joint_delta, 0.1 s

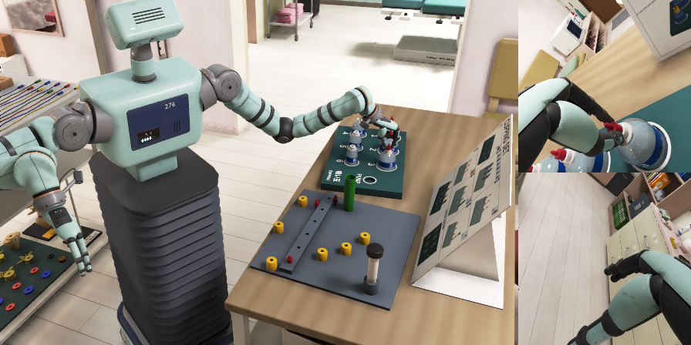R joints 14 86 10 127 100 -92 68, 428 -365 232, 0 0 -100, 100 0 0, 81, tips 13 -10 103, 18 89 104, 3 90 105. L joints 11 40 44 97 47 -105 56, 377 671 104, 5 7 -100, -53 -84 -8, 4, tips 13 -27 104, 13 -50 106, 6 -38 53. Torso joints 240. Base. Camera 1306 -507 925, -69 48 -53, 59 81 -3

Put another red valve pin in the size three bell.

L500500500500500500500501t500502500i500499500m500500500 B500500500
